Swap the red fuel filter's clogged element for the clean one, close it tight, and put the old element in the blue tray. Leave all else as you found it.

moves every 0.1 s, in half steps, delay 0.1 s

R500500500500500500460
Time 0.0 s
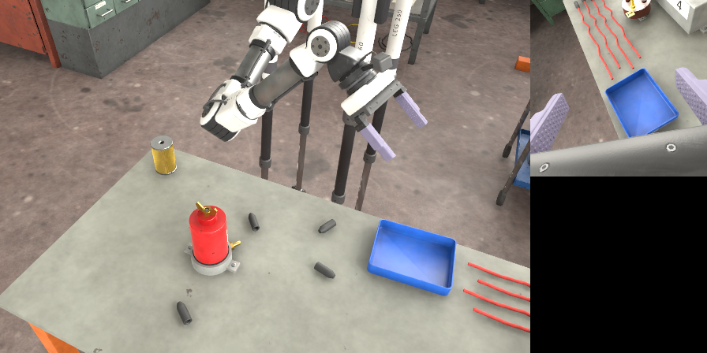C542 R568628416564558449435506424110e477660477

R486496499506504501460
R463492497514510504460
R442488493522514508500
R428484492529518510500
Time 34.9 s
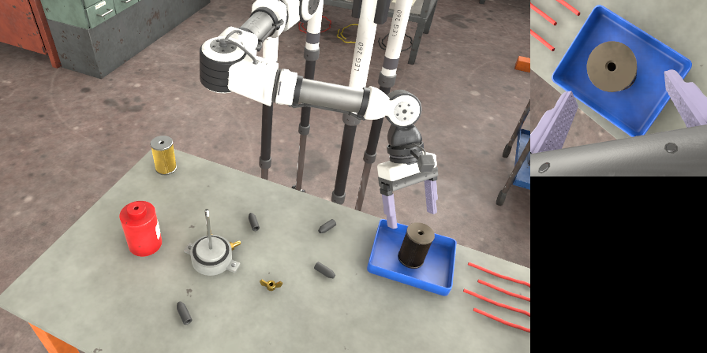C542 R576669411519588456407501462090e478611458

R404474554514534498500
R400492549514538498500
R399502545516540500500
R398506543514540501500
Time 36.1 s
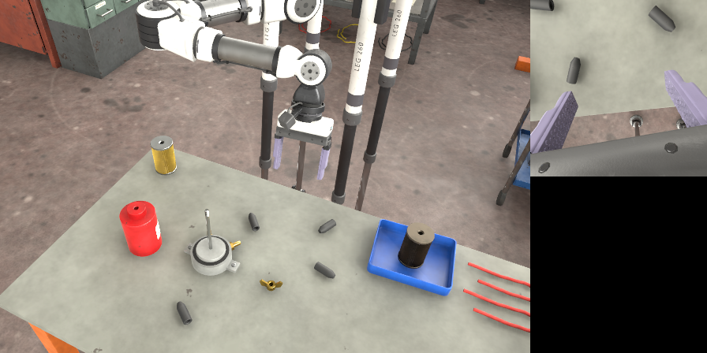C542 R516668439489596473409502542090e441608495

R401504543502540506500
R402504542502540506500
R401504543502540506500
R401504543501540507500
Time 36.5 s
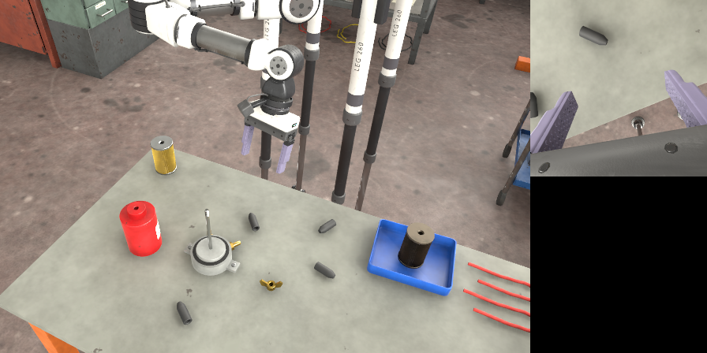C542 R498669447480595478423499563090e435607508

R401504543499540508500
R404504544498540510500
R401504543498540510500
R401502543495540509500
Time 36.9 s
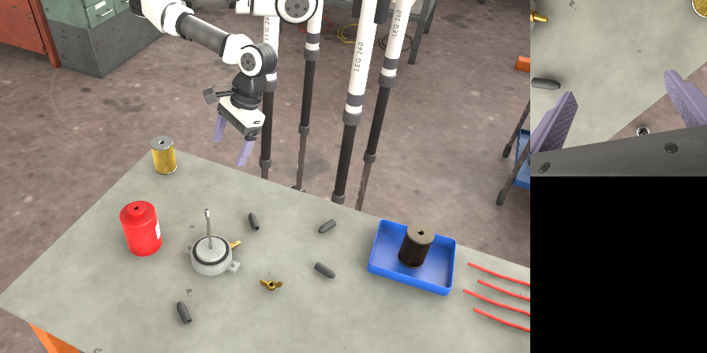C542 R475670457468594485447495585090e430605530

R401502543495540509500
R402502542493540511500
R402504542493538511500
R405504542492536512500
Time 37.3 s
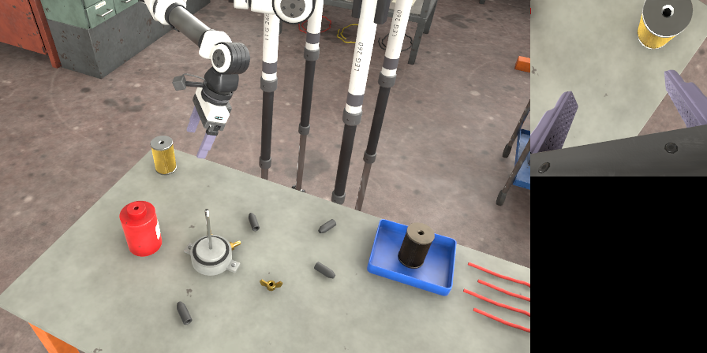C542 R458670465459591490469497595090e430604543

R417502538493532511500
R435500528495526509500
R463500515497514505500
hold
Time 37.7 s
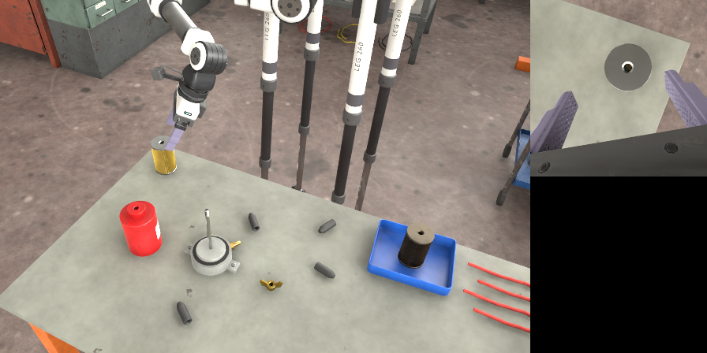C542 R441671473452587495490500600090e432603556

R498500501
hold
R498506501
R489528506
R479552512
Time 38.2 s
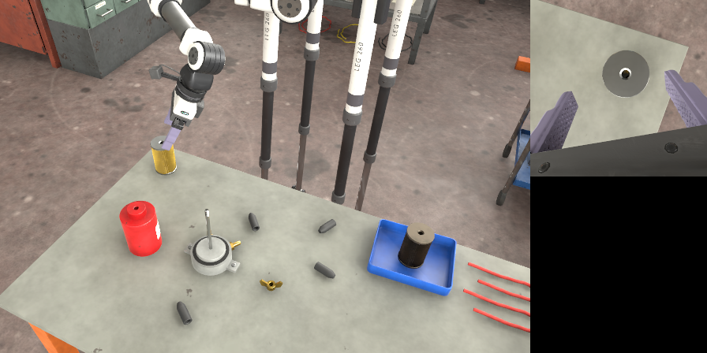C542 R441671473452587495490500600090e432604556

R472570510
R474576503
R480564498
R487544497498500501500
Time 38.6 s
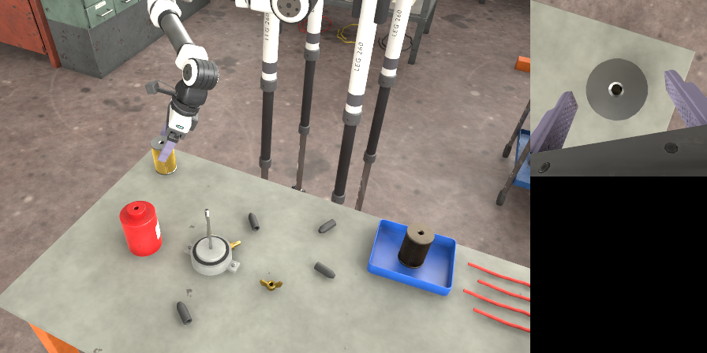C542 R436684475452587496490500600090e432610558

R492520499
hold
R500500500
hold
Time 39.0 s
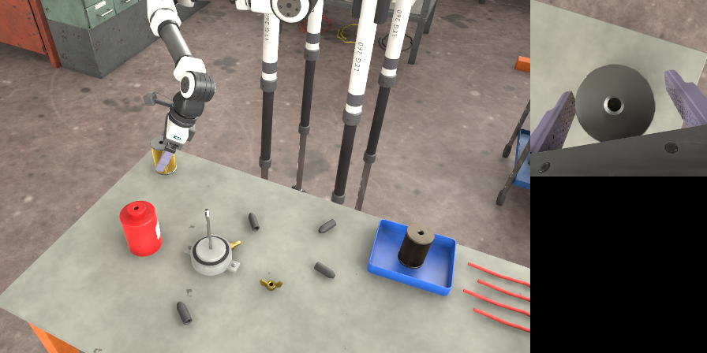C542 R434690474451587495490500600090e432613558

R500500500500500500460
R500500500500500500460
R500500500500500500460
hold
R500500500500500500460
R500500500500500500460
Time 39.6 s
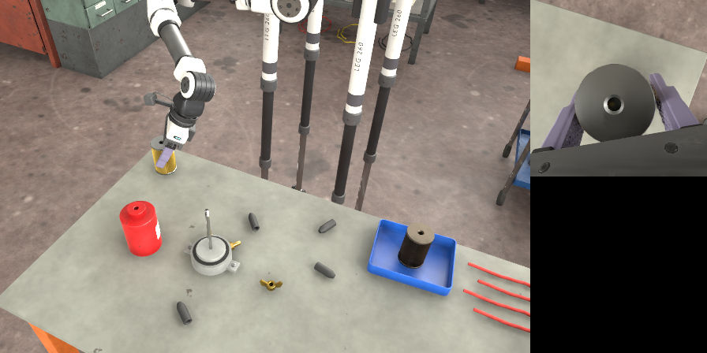C542 R434690474451587495490500600056e432613558

R500500500500500500490
R500500500500500500490
R500500500500500500490
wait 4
R500468500
R500434497
R504406489502496499500
R511398478503490497500e501438492
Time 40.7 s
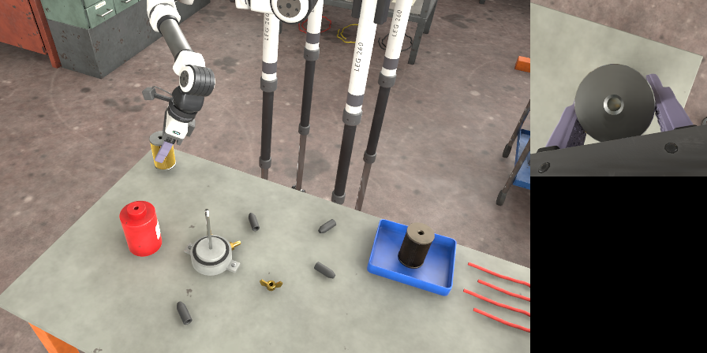C542 R434684474451587495490500600056e432610559

R519400461503482497500e499438477
R528408446502476496500
R535424429502470493500
R540438420502466493500
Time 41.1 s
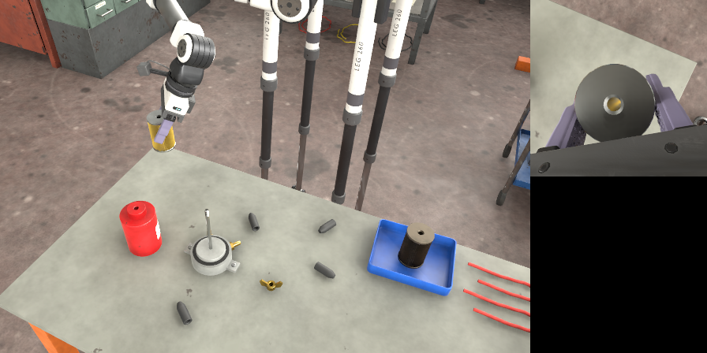C542 R439661465455589490477499597056e432597553

R542454413503462495500
R544464412502462496500
R544474412499462496500
R545480413497462497500
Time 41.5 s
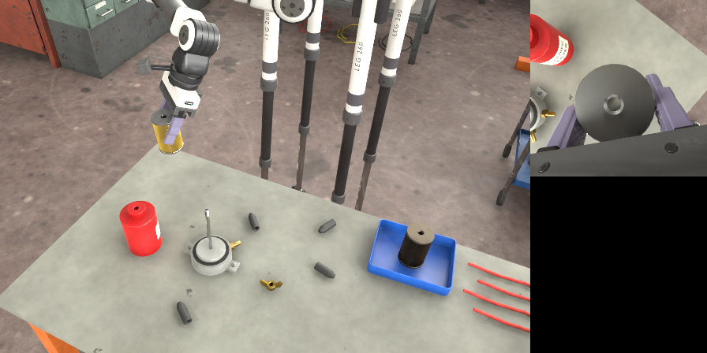C542 R447653450461590482455498589056e431594542

R545480413497460497500
R545480413499460498500
R545482413497462500500
R545482413496462501500
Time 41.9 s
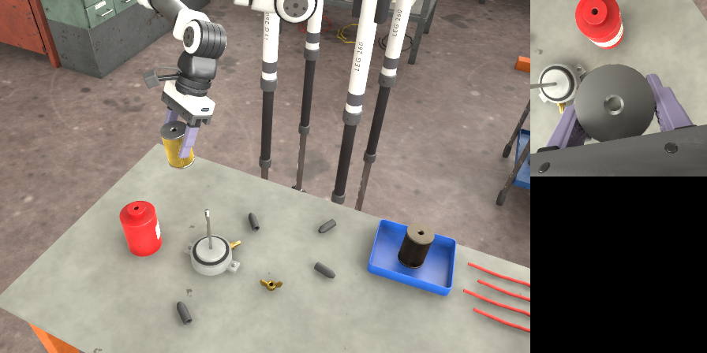C542 R456649432470591472432500574056e432594528

R545480413494462502500
R543480415494462502500
R543484415493462504500
R542492416493464504500
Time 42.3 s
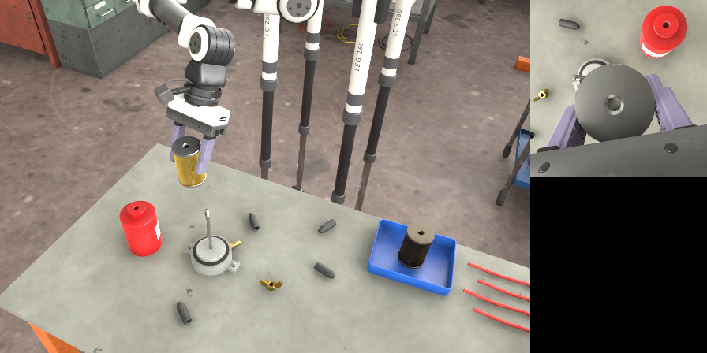C542 R466645412478590461414501550056e435594512

R535508432494470505500
R526522453495478504500
R514520476
hold
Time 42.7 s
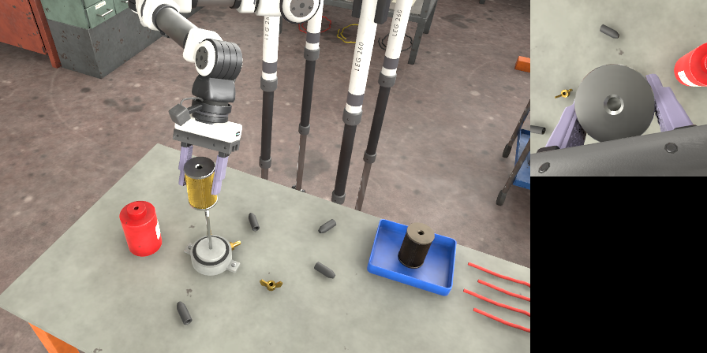C542 R473647399484588454405500532056e437597504

hold
hold
hold
R500508503
R500516503
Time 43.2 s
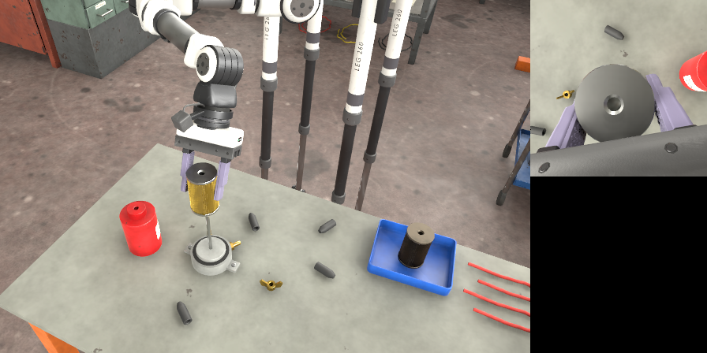C542 R473647399484587454405500532056e437597504

R501520502
R501522502
R501524502
R500528500
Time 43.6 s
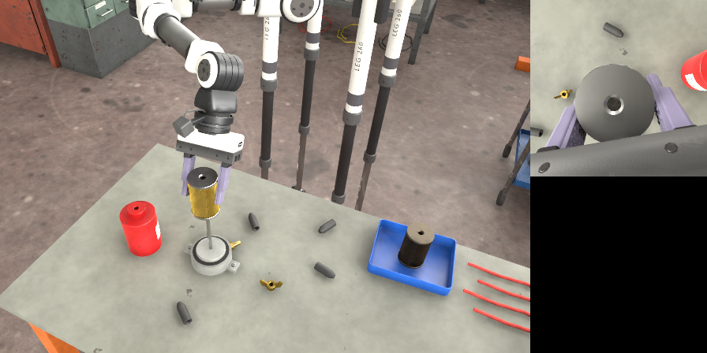C542 R473651399484587454405500533056e437599504

R498542501500500500500
R498556501
R498564501
R500564500
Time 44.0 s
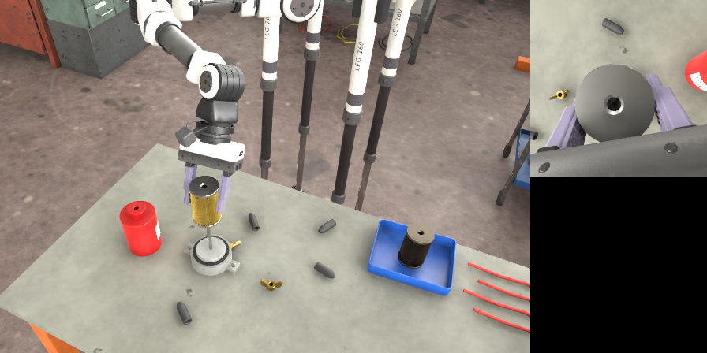C542 R473657399484587453405500532056e437603505

R500566500
R498566501
R498566501
R498564501
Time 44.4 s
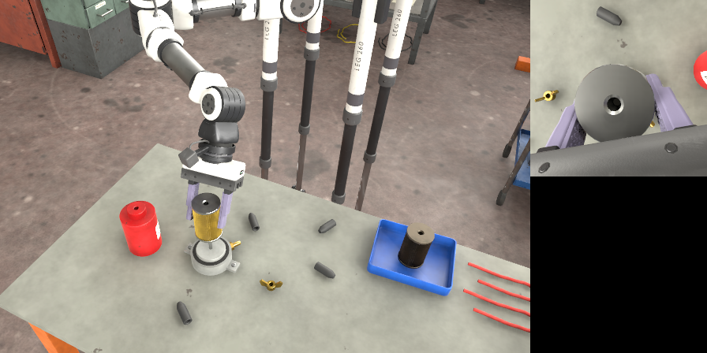C542 R473670399484587453405500532056e437610504

R500556500
R500548500
R500540500
R498534501
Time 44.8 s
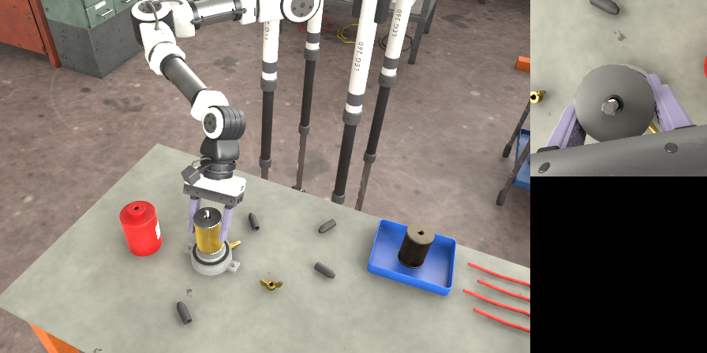C542 R473678399484587453405500532056e437614503

R500524500
hold
hold
R498512501502500499514
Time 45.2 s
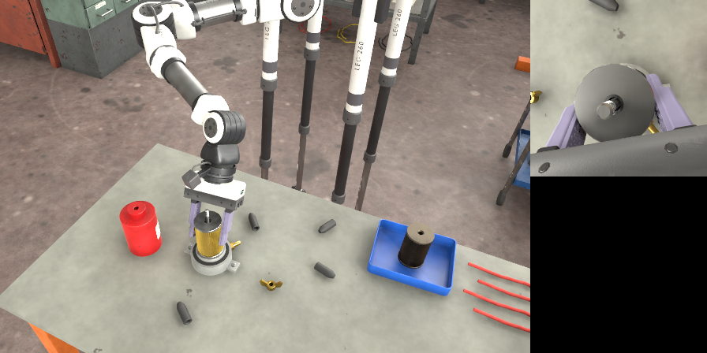C542 R473680399484587453405500532056e437615503

R498504501
hold
hold
R500502500
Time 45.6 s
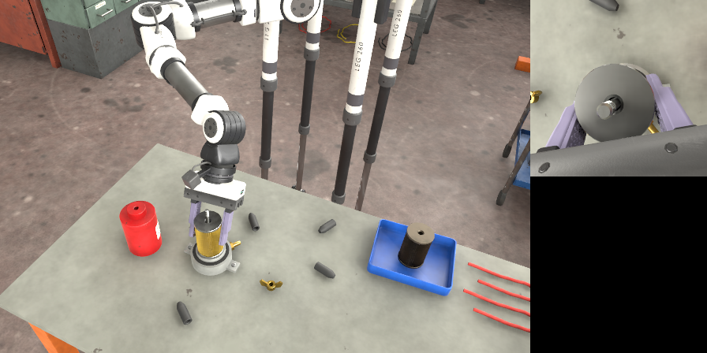C542 R473680399484587453405500532060e437615503

hold
hold
hold
R504468515500500500530
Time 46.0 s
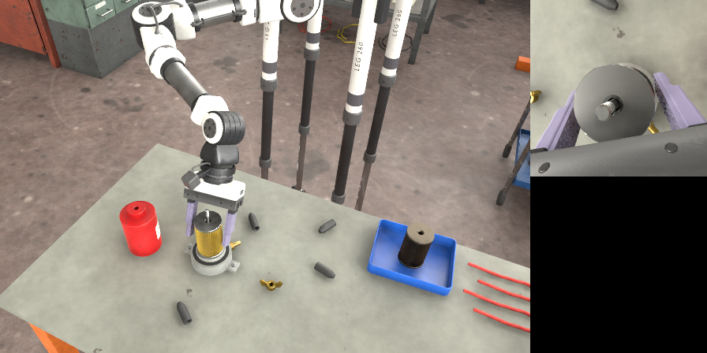C542 R473680399484587454405500532070e437615503

R509436529
R512406539
R507400543
R478414542500506500500
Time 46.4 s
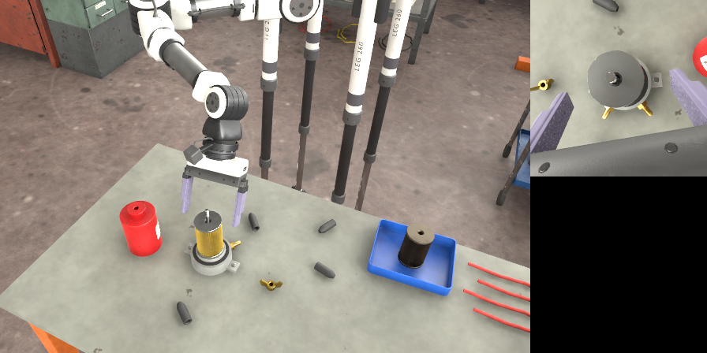C542 R475664406484587453405500532100e435606509

R441442541500514500500
R409486531502518499500
R393520519503520500500
R387542508501522502500
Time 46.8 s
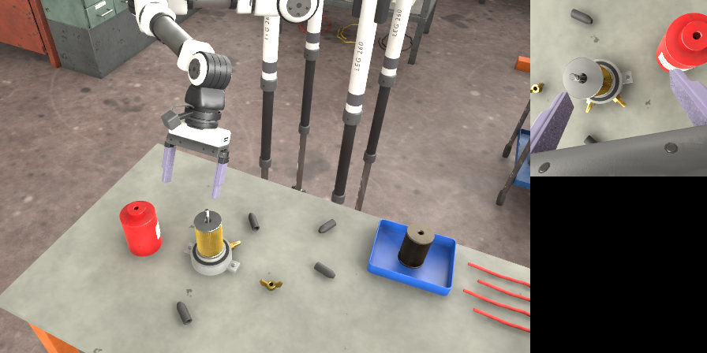C542 R462658412480587455409500541100e432603518

R389544507498522501500
R404540507500520500500
R424530506500514500500
R456516503498508501500
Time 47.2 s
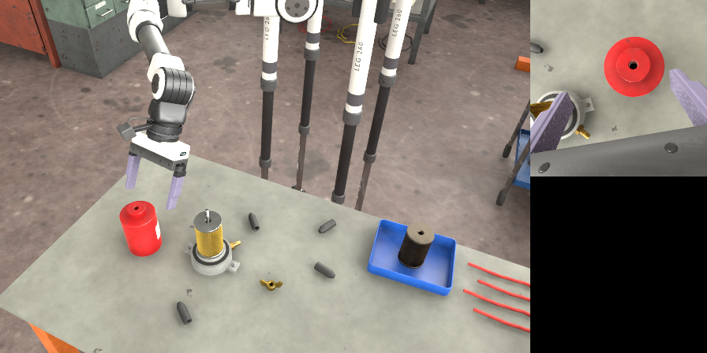C542 R439667414474587459416500554100e431608525

R483506501
hold
hold
hold
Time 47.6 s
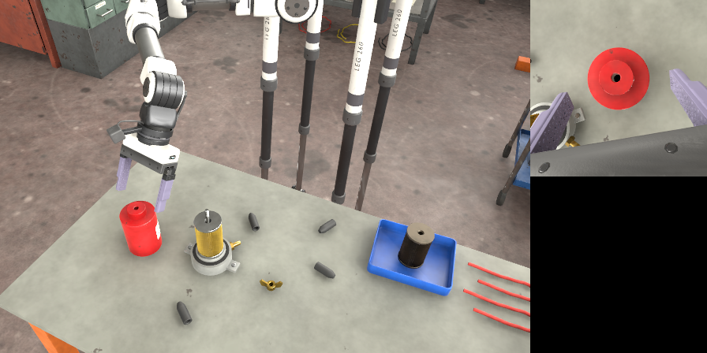C542 R437667414473587459417500556100e431609526

R496528493
R492554484
R488574479
R488572479
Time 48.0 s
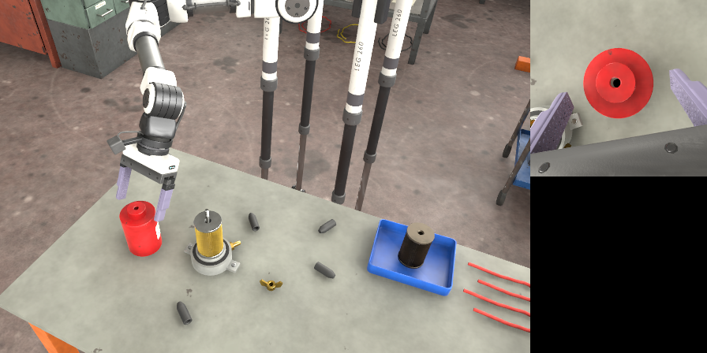C542 R436676411473587459417500556100e431614523

R490560485
R494540489500500500500
R496520495
hold
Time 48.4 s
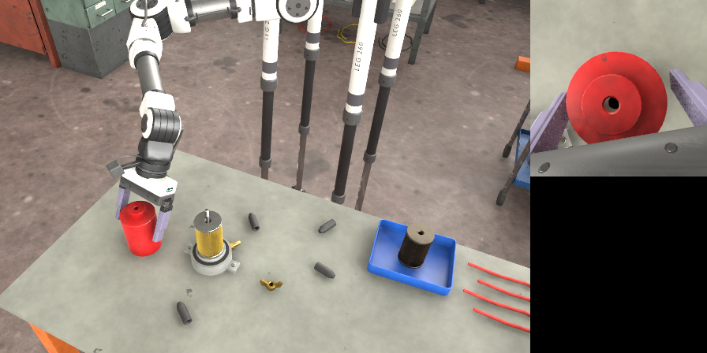C542 R434685409473587459417500556100e432619520

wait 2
R500500500500500500460
R500500500500500500460
R500500500500500500460
hold
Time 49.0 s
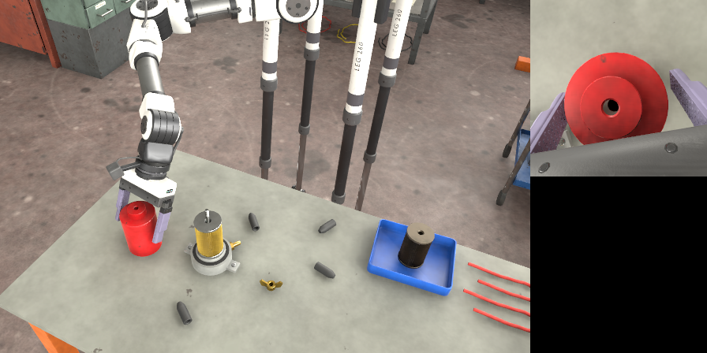C542 R434685409473587459417500556090e432619520

R500500500500500500460
R500500500500500500460
R500500500500500500490
R500500500500500500490
R500500500500500500490
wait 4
R500468500
R500434500
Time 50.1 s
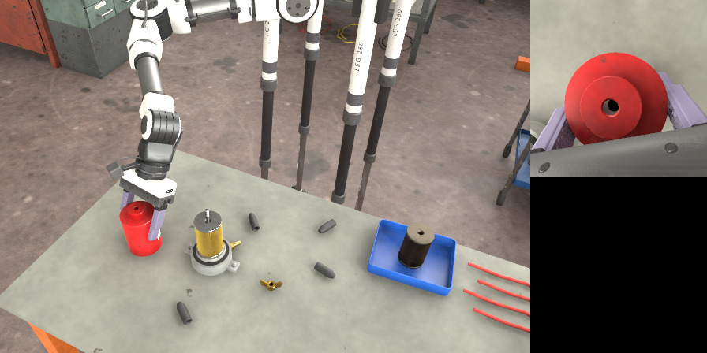C542 R434685409473587459417500556073e432618521

R499400498
R498390501
R502384499
R510386497500498500500e503434500
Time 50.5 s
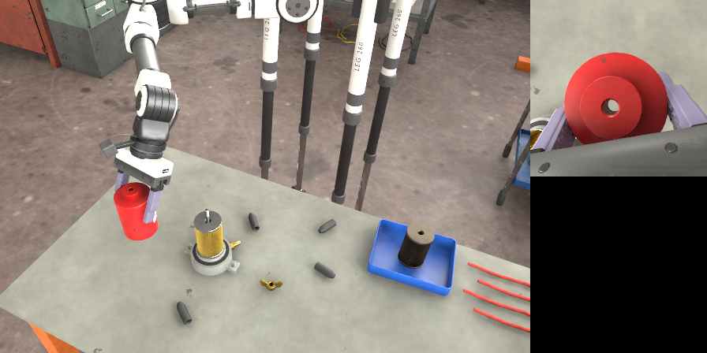C542 R434669409473587459417500556073e431610521

R525392492500494500500
R542400488501492502500
R568424482502488499500
R592450476502482499500
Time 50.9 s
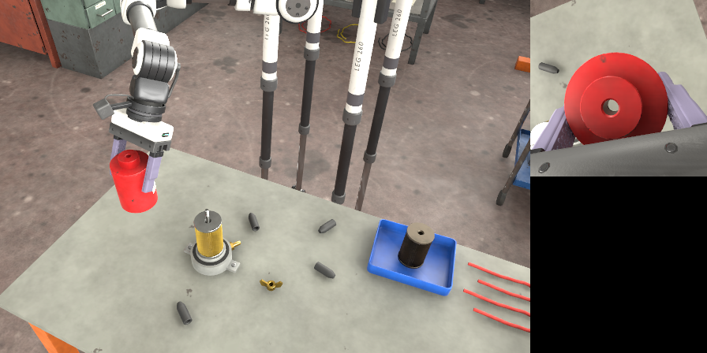C542 R439647408474587458415500553073e432598520

R605476473500478500500
R611494470498478501500
R608514473500480500500
R597530476500482500500
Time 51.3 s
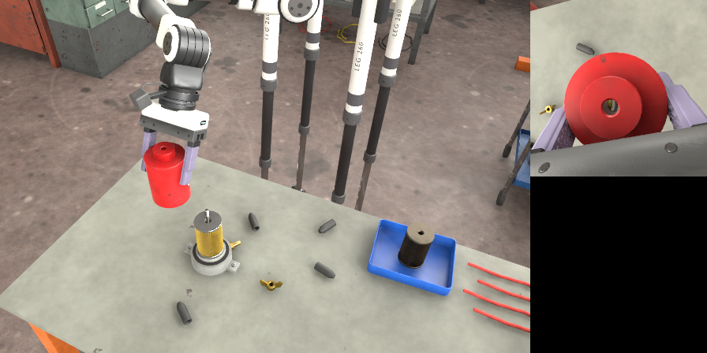C542 R459640402480587456409500541073e435594512

R562546484500488500500
R530554493499494498500
R507538499499498498500
hold
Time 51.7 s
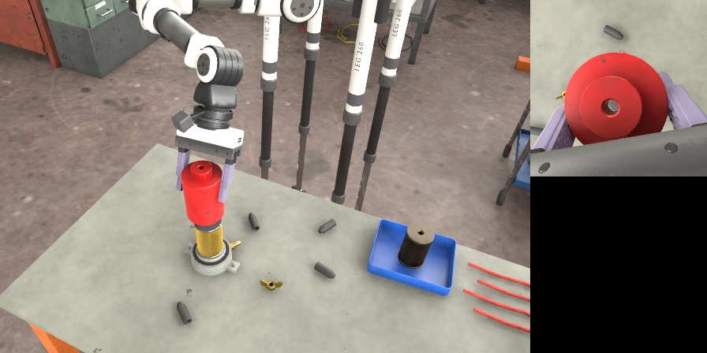C542 R473649399484587454405500532073e437597504

R498498501
hold
R498502501
R500512500
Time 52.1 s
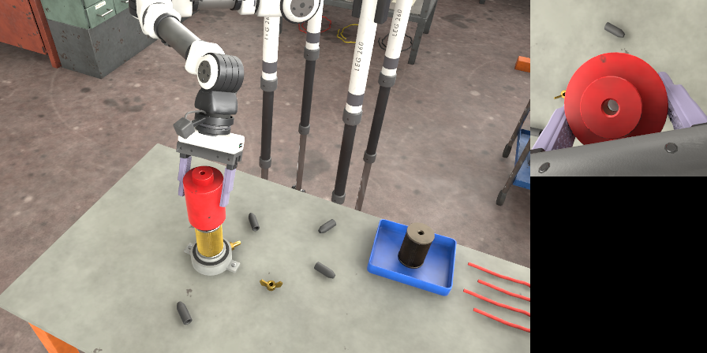C542 R473651399484587454405500532073e437598504

R500524500
R501540502
R501552502
R501560502
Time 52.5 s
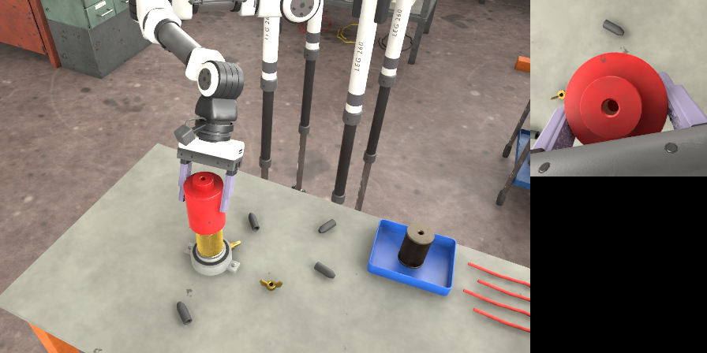C542 R473657399484587454405500532073e437602504

R501562502
R501554502
R501544502
R500534500
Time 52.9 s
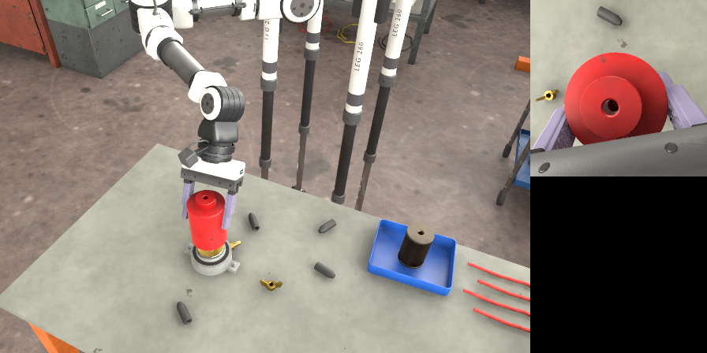C542 R473668399484587454405500532073e437607504

R500528500
R500526500
R500526500
R501524502
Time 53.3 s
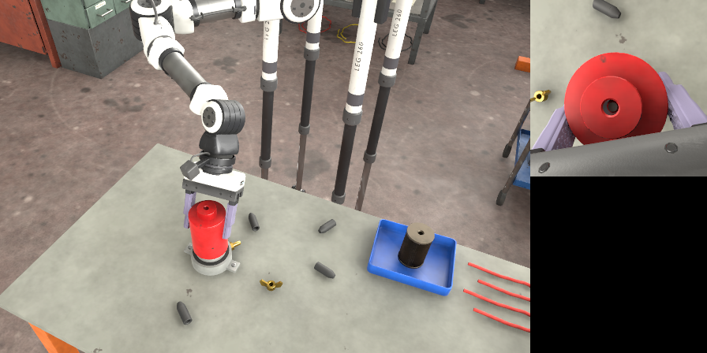C542 R473675399484587454405500532073e437611503

R501522502
R500514500
R500510500
hold
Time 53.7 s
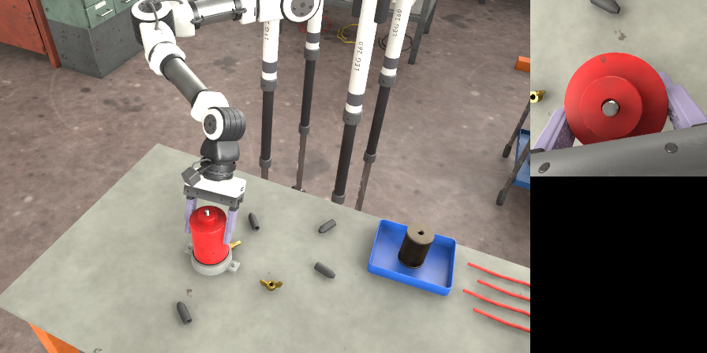C542 R473678399484587453405500532073e437613503

hold
R500506500500500500514
R500502500
hold
hold
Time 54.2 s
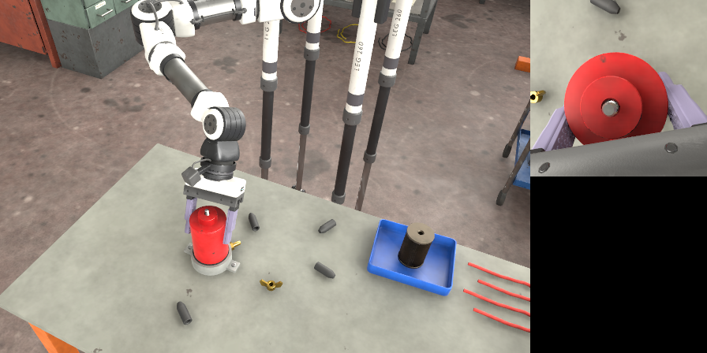C542 R473678399484587453405500532073e437613503

hold
hold
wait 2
R503468513
R507434528
